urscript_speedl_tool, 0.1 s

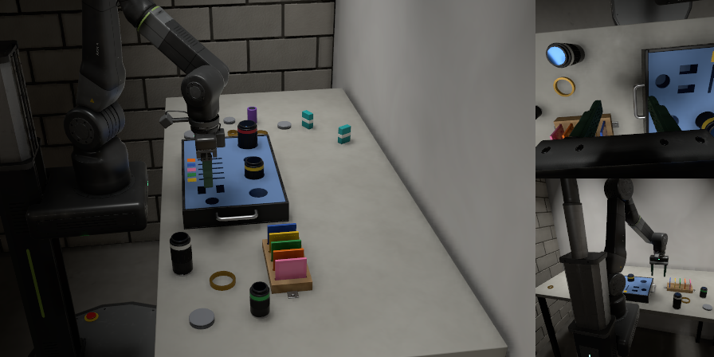R -151 719 1316, 0 100 1, -13 -1 99, 66. Base. Camera 903, 0 49 87, 100 1 0

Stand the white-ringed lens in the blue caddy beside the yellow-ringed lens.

speedl(in_tool([0.121, -0.207, 0.003, 0.00, 0.00, 0.00]), a=5)
rq_move(103)
set_base([0.000, 0.000, 0.00])
